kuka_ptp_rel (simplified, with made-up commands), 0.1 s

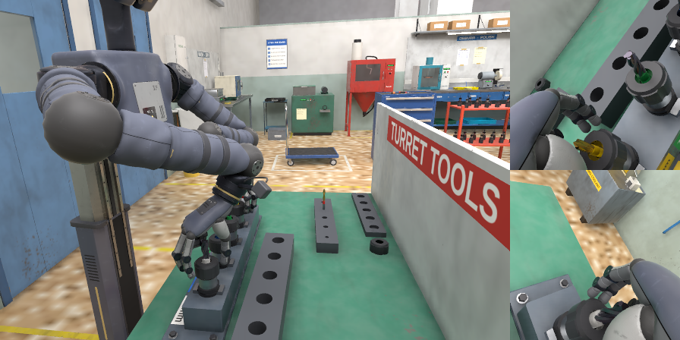R joints 83 47 -108 109 91 -105 -159, 382 -279 123, 0 0 -100, -73 -69 0, 56, tips 15 11 124, 24 82 126, 7 83 125, -10 40 66, -22 39 59. L joints 42 29 -80 135 12 -96 69, 347 18 124, 0 0 -100, -94 34 0, 62, tips 15 -8 124, 23 -85 125, 6 -86 125, -10 -40 66, -22 -39 60. Torso joints 811. Base. Camera 646 -811 494, -27 92 -29, 96 27 -4

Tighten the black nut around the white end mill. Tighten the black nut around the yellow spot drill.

R: GRIP(56.6)
L: PTP_REL {A1 -0.09, A2 -0.02, A3 -0.09, A4 0.00, A5 -0.15, A6 0.00, A7 0.04}
L: GRIP(62.4)
